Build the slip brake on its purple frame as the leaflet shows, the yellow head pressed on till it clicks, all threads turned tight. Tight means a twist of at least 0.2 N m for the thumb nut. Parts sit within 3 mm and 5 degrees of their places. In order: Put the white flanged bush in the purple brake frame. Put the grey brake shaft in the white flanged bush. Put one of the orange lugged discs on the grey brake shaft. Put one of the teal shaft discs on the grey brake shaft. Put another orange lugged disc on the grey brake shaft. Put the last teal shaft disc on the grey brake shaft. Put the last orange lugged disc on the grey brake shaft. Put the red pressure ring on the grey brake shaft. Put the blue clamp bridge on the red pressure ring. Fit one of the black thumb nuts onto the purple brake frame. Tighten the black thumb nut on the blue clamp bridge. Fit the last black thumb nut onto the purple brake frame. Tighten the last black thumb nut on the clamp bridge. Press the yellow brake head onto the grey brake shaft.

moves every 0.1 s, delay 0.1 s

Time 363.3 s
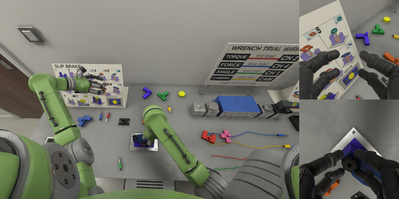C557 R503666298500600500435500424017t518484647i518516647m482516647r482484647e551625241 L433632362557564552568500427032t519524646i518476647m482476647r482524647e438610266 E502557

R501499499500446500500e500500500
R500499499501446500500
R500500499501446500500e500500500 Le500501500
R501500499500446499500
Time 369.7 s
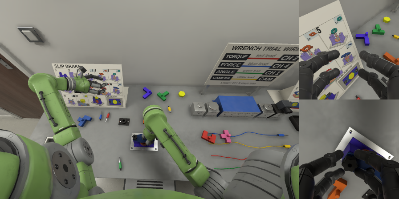C557 R503666298500600500421500438017t518484647i518517647m482517647r482484646e551625241 L433632362557564552568500427032t519524646i518476647m482476647r482524647e438609266 E502557

R501500499500446500500
R501500499500447500500e500499500 Le500501500
R500499499501446500500
R501500498501446500500
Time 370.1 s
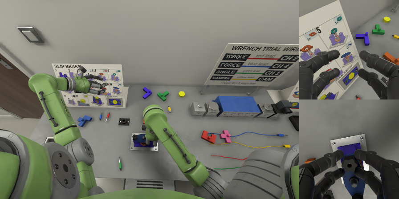C557 R503666298500600500490500401017t518484647i518517647m482517647r482484646e550626241 L433633362557564552568500427032t519524646i518476647m482476647r482524647e438610266 E502557

R501500499500446500500
R500499499500446500500
R500499499500446500500
R501500499501446500500
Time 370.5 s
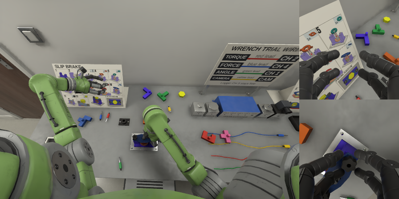C557 R503667298500600500566500424017t518484647i518517647m482517647r482484646e550629242 L433633362557564552568500427032t519524646i518476647m482476647r482524647e438610266 E502557

R501500499501448500500t500503500i500497500m500497500r500502500
R500499499500455499500t500505500i500495500m500495500r500505500
R500499499500465499500t500505500i500495500m500495500
R501500499500480500500t500505500i500495500m500495500r500505500
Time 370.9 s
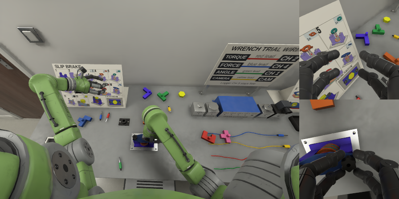C557 R503666298500600500599500486010t518487647i518513647m482514647r482486647e549632243 L433633362557564552568500427032t519524646i518476647m482476647r482524647e438610266 E502557

R501500499t500505500i500495500m500495500r500505500
Rt500503500i500495500m500495500r500505500
Rt500499500i500495500m500495500r500505500
Rt500501499i500497499m500498499
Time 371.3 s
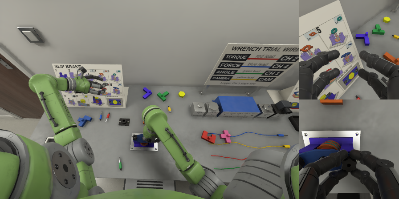C557 R503667298500600500600500498002t518491647i518508647m482510647r482491647e549632243 L433633362557564552568500427032t519524646i518476647m482476647r482524647e438610266 E502557

Rt500506498i500493497m500492497r500507497
R501500499500502500500t500511495i500488493m500487493r500513493
R500499499500514500500t500513494i500484491m500483491r500517491e502494498 Le500501500
R500499499500528500500t500512495i500485492
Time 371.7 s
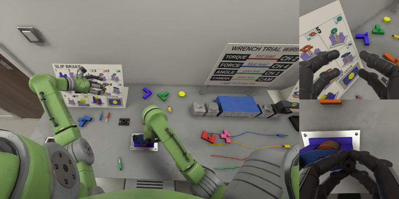C557 R503667298500600500600500494000t519493646i518506646m482506646r482493646e549632243 L433633362557564552568500427032t519524646i518476647m482476647r482524647e438610266 E502557

R500499499501541501500
R501498499501549501500t499506497i500490495m500490495r500510495
R501498499500553500500t499507497i500488495m500489495r500511495
R501498499500554500500t499509496i500487494m500487494r500513494
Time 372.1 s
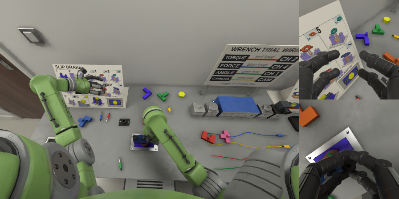C557 R503668298500600500576500436000t519496645i518503645m482504644r482496645e550629241 L433634362557564552568500427032t519524646i518476647m482476647r482524647e438611266 E502557

R501498500500554500500r500513493
R501498500500554501500i500486493r500514493
R501498499500554501500
R501499499500554500500m500486493
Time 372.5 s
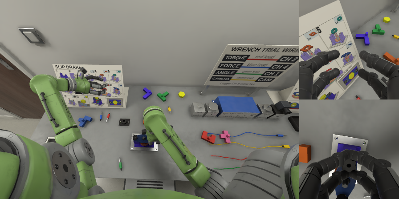C557 R503668298500600500506500400000t519497646i518504645m482503645r482497645e551624240 L433634362557564552568500427032t519524646i518476647m482476647r482524647e438611266 E502557

R501499499500554500500t499509495
R501498499500554500500e501496499
R501498499500553500500
R502498499500553501500e500499499
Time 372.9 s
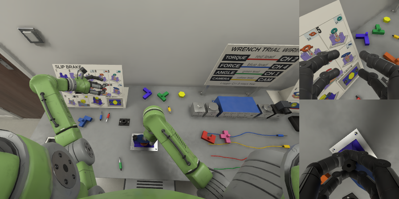C557 R503667298500600500432500427000t519497645i518503646m482503645r482497645e552620240 L433633362557564552568499427032t519524646i518476647m482476647r482524647e438611266 E502557

R502498499501554501500e500502499 Le500497500
R501498499500554500500e500502500
R501499499500554500500e499500501
R501498499500554500500e500500500
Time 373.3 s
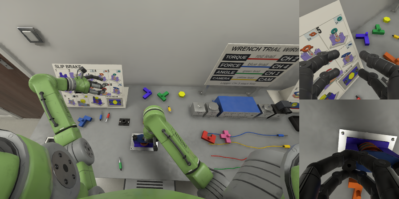C557 R503667298500600500400500499000t519497645i518504646m482503645r482497645e552620240 L433633362557564552568500427032t519524646i518476647m482476647r482524647e438610265 E502557

R501498499500554500500e500500500
R501498499500554501500e500500499
R501498499500554501500e501500499
R501498499500554500500e500500500
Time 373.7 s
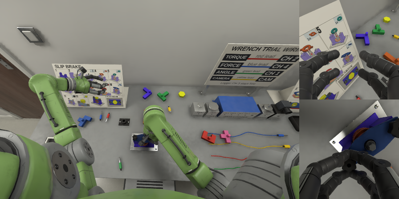C557 R503667298500600500430500571000t519497645i518504646m482503645r482497645e552620240 L433633362557564552568500427032t519524646i518476647m482476647r482524647e438610265 E502557

R501498499500554500500e500499500
R501498499500554500500e500499500
R501498499500554500500e500500500
R501498498500553500500m500487493
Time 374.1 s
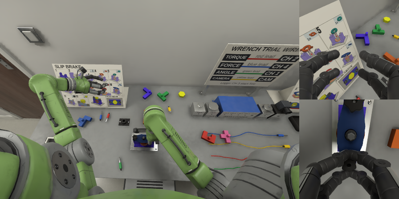C557 R503667298500600500504500600000t519496645i518503646m482503645r482497645e552620240 L433633362557564552568500427032t519524646i518476647m482476647r482524647e438610265 E502557

R501498498501546500500t499505498i500492496m500493496r500507496e500500500 Le500499500
R501499499501536500500t499495499i500504499m500503499r500495499
R501498499500520500500t499489500i500513501m500511501r500487501
Rt499489501i500515502m500512501r500485502
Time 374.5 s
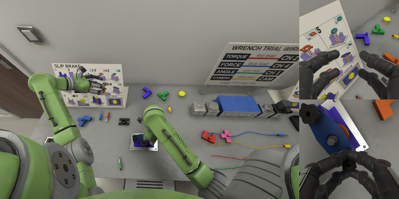C557 R503666298500600501560500580000t519493645i518503644m482507645r482496644e552619239 L433632362557564552568500427032t519524646i518476647m482476647r482524647e438609265 E502557

R501498499500501500500t500491502i500517503m500511502r500485503
Rt500497501i500510502m500505501r500489502
R501500499500498500500i500502500m500501500r500498500
R500500499500487500500t500501500i500498500m500499500r500502500
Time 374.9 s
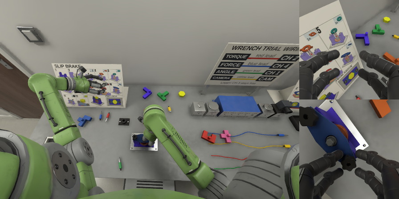C557 R503666298500600500562500578021t518483647i518519647m482518647r482481647e552618240 L433632362557564552568500427032t519524646i518476647m482476647r482524647e438609266 E502557

R500500499500474500500
R501500499500461500500
R501499499500454500500
R500500498500450500500
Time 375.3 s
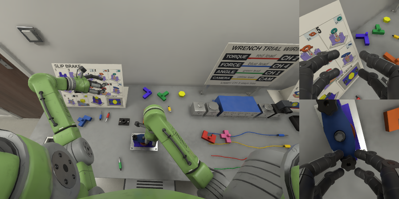C557 R503666298500600500522500598018t518483647i518517647m482517647r482483647e551620240 L433632362557564552568500427032t519524646i518476647m482476647r482524647e438609266 E502557

R500500499500451500500t500498500i500502500m500502500r500498500
R500500499500458500500t500492500i500508500m500508500r500492500
R501499499500467500500
R501499499500481500500
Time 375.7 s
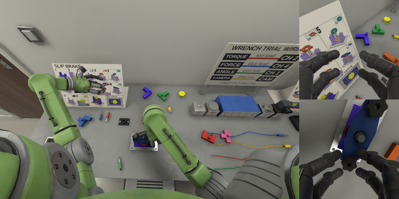C557 R503666298500600500457500590027t518478647i518521647m482521647r482479647e551623241 L433632362557564552568500427032t519524646i518476647m482476647r482524647e438609266 E502557

hold
R504500501
R508500503
R510501504
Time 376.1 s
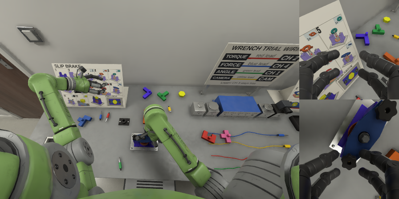C557 R504666299500600500447500585033t518476647i518525647m482525647r482475647e551623241 L433632362557564552568500427032t519524646i518476647m482476647r482524647e438609266 E502557

R509500504
hold
hold
R501500499
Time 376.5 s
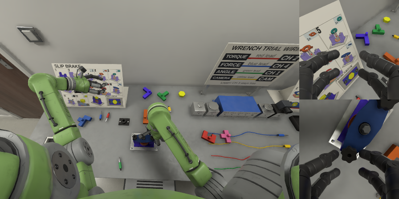C557 R507666300500600500447500585033t518476647i518525647m482525647r482475647e551624240 L433632362557564552568500427032t519524646i518476647m482476647r482524647e438609266 E502557

Rt500506500i500494500m500495500r500506500
hold
Rt500506500i500494500m500495500r500506500
Rt500501500i500499500m500494500r500506500
Ri500500499m500495500r500506500
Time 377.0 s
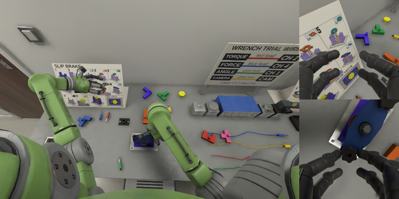C557 R507666300500600500447500585025t518480647i518521647m482520647r482481647e551624240 L433632362557564552568500427032t519524646i518476647m482476647r482524647e438609266 E502557

Rm500494500r500506500
Rt500501499m500494499r500506499
Rm500494500r500506500
Rm500495500r500505500
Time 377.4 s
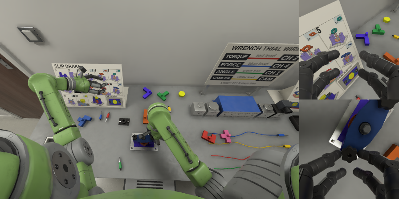C557 R507666300500600500447500585026t518480647i518522647m482513647r482488647e551624240 L433632362557564552568500427032t519524646i518476647m482476647r482524647e438609266 E502557

Rm500495500r500505500
Rm500495500r500505500
Rt500505498i500493498m500493497r500507497
Rt500517494i500476491m500479488r500522488
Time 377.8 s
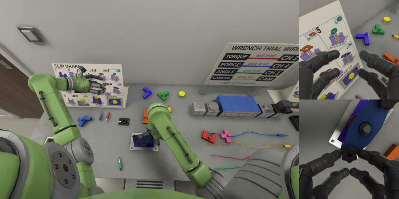C557 R507666300500600500447500585026t518480647i518522647m482507647r482494647e551624240 L433632362557564552568500427032t519524646i518476647m482476647r482524647e438609266 E502557

Rt500527487i500463481m500466476r500534476
R500499499500503500500t500529484i500459476m500463472r500537471
R501499498500510500500t500530484r500537471
R501499497501515500500r500537472
R502499497501517500500
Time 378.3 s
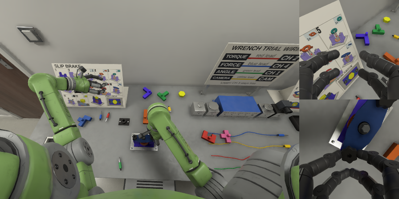C557 R507666300500600500453500588021t518483646i518519646m482505645r482496645e551623240 L433632362557564552568500427032t519524646i518476647m482476647r482524647e438609266 E502557

R501499497500517501500t500529485
R501499497500517501500
R501499497500517500500
R501499497500517500500
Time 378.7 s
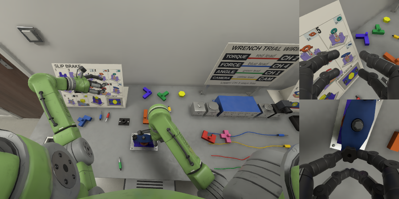C557 R507666299500600500476500597020t517483646i518519646m482505645r482496645e552622238 L433632362557564552568500427032t519524646i518476647m482476647r482524647e438609266 E502557

R501499497500517500500
R500499497500517500500
R500499497500517500500
R500499497500517501500
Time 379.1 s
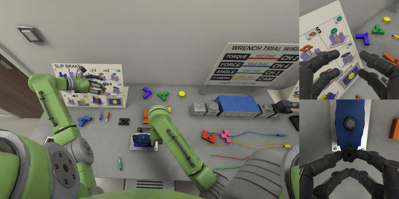C557 R508666298500600500501500600020t517483646i518519646m482505645r482496645e553620238 L433632362557564552568500427032t519524646i518476647m482476647r482524647e438609266 E502557

R500499497500517501500
R500499497500518500500
R500499497500518500500
R500499497500517500500i499460477
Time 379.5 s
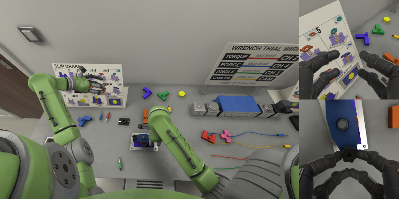C557 R507666297500600500525500597020t517483646i518519646m482505645r482496645e554618237 L433632362557564552568500427032t519524646i518476647m482476647r482524647e438609266 E502557

R500499498501514500500t503529485i499460477
Ri498460477
Ri498461477
Ri498461477
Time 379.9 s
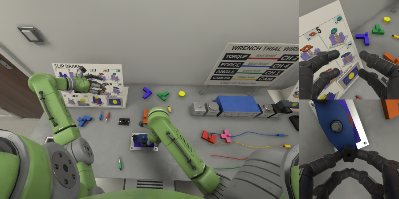C557 R507666296500600501542499591020t517483646i518519646m482505645r482496645e554616236 L433632362557564552568500427032t519524646i518476647m482476647r482524647e438609266 E502557

Ri498461477
Rt501515494i499478491m500479489r500521489
Rt499500500i500499500m500499500r500501500
Rt500499500i500501500m500501500r500499500
Rt500499500i500501500m500501500
Rt501499499i500502500m500501499r500499499
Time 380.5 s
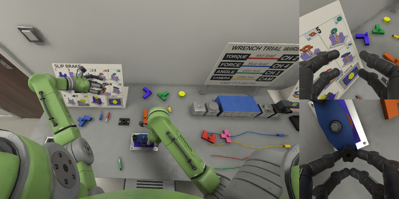C557 R507666296500600501542499591025t517480647i518521646m482508646r482494646e554616236 L433632362557564552568500427032t519524646i518476647m482476647r482524647e438609266 E502557

Rt501499499i500502499m500502499r500498499
Rt501493500i500508500m500512500r500488500
Rt501492500i500506500m500515501r500484501
Rt501495500i500503501m500513501r500486501
Rt500500501i500499501
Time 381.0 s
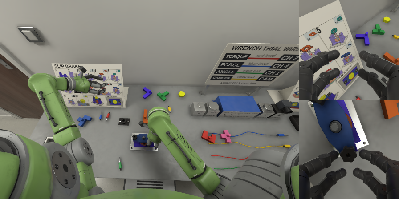C557 R507666296500600501543499590037t518473646i518526646m482517646r482484646e554616236 L433632362557564552568500427032t519524646i518476647m482476647r482524647e438609266 E502557

Rt500504500i500498500r500496500
Ri500498500
Rt500502500
hold
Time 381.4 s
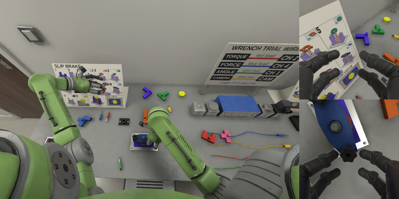C557 R507666296500600501543499590034t518475646i518525647m482524646r482476646e554616236 L433632362557564552568500427032t519524646i518476647m482476647r482524647e438609266 E502557

hold
R500491499
R500483501
R498482512500501500500
R497484527500502500500t500497500i500503500m500503500r500497500
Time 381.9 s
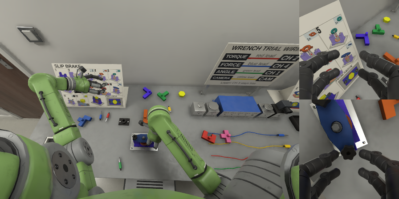C557 R507662296500600501543499590033t518475647i518525647m482524646r482476646e554615236 L433632362557564552568500427032t519524646i518476647m482476647r482524647e438609266 E502557

R499488542500503500500t500492500i500507500m500508500r500492500
R503492552500503500500t500493500i500507500r500493500
R511496557500503500500
R520499556501503500500
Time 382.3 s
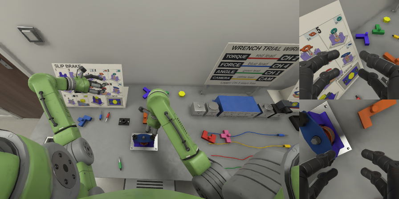C557 R507657313500600500546500589045t518469647i518530647m482530646r482470647e545612249 L433632362557564552568500427032t519524646i518476647m482476647r482524647e438609266 E502557

R530502550502504500500
R540504542502505500500
R548507531501506500500
R552509525501506500500
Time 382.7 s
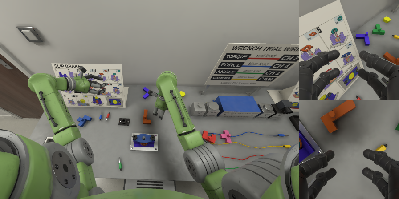C557 R519658335500600499551501586048t518468647i518532647m482532646r482468647e542612263 L433632361557564552568500427032t519524646i518476647m482476647r482524647e438609265 E502557

R547511530502506500500
R540511540502506499500
R535511548501506499500
R533512551501506499500
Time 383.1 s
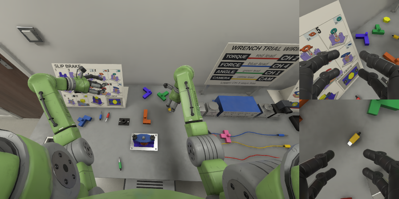C557 R538663349499600499559501581048t518468647i518532647m482532646r482468647e546613274 L433632362557564552568500427032t519524646i518476647m482476647r482524647e438609266 E502557

R532512551502505499500
R531512550502505500500
R528513545502505500500
R523513538502504499500
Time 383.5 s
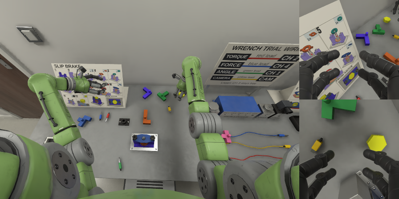C557 R552668371499600498565502576048t518468647i518532647m482532646r482468647e550609295 L433632361557564552568500427032t519524646i518476647m482476647r482524647e438609265 E502557

R516513526502503499500
R511511516
R505507507
hold
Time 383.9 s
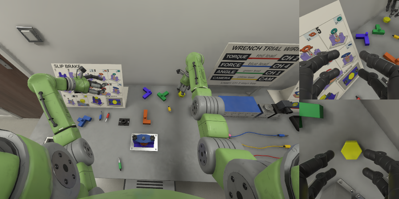C557 R560674383499600498569501572048t518468647i518532647m482532646r482468647e554604307 L433632361557564552568500427032t519524646i518476647m482476647r482524647e438609264 E502557

hold
hold
hold
hold
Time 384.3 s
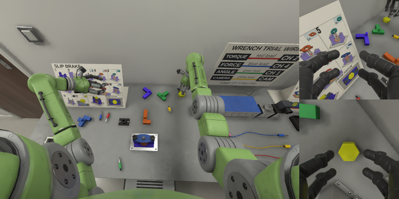C557 R560674384500600500569500573048t518468647i518532647m482532646r482468647e554604308 L433632361557564552568500427032t519524646i518476647m482476647r482524647e438609265 E502557

R499508500501501500500
R498516500
R499521499
R500522500
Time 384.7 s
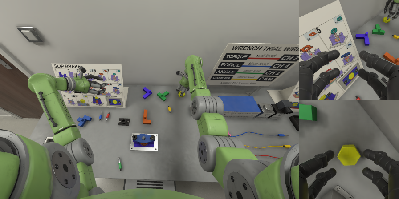C557 R559679385500600500570500572048t518468647i518532647m482532646r482468647e554605308 L433632361557564552568500427032t519524646i518476647m482476647r482524647e438609265 E502557

R500519499
R500514499
R500507499
R500502498
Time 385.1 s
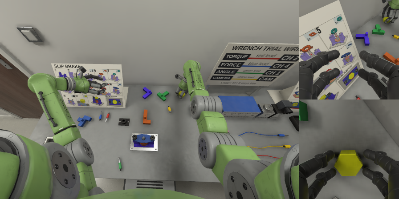C557 R559687385500600500570500572048t518468647i518532647m482532646r482468647e554607309 L433632361557564552568500427032t519524646i518476647m482476647r482524647e438609265 E502557

hold
Rt500503500i500497500m500497500r500503500
Rt500509500i500491500m500492500r500508500
Rt500512500i500488500m500488500r500512500
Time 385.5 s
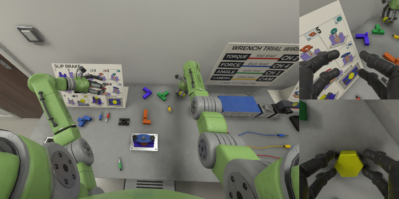C557 R559687385500600501569500572045t518470647i518531647m482531646r482469647e554607309 L433632361557564552568500427032t519524646i518476647m482476647r482524647e438609265 E502557

Rt500512500i500488500m500488500r500512500
Rt500506500i500495500m500495500r500505500
Rt500506498i500492498m500492498r500508498
Rt500517493i500475490m500475490r500524490
Rt500527486i500462479m500461479r500538480
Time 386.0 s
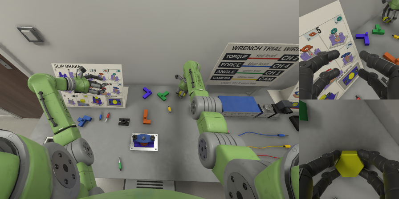C557 R559687385500600501569500572026t518480647i518522647m482523647r482478647e554607309 L433632361557564552568500427032t519524646i518476647m482476647r482524647e438609265 E502557

Rt500529484i500458475m500458475r500541476
Ri500459476m500459477r500540477
hold
Rt499527486
